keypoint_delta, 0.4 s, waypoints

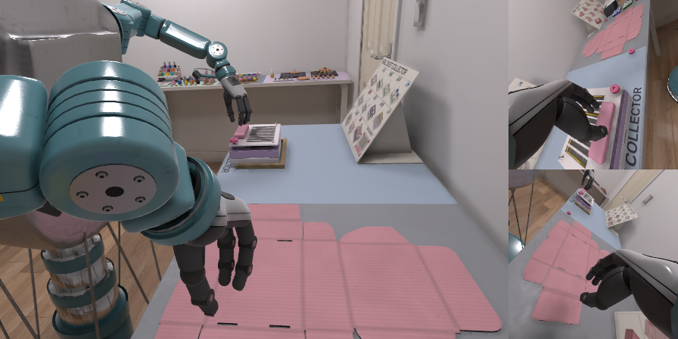R -49 252 287, 0 100 0, 45 0 89, 26, tips 15 26 124, 24 67 126, 6 67 125. L -72 291 1116, 0 100 0, -65 0 76, 37, tips 15 -21 124, 24 -73 126, 7 -73 126. Base. Camera 418, -2 39 92, 100 6 0

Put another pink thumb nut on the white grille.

R500500500498499497502499505t500500500i500500500m500500500 L486506350513501512488500486t500500500i500500500m500500500
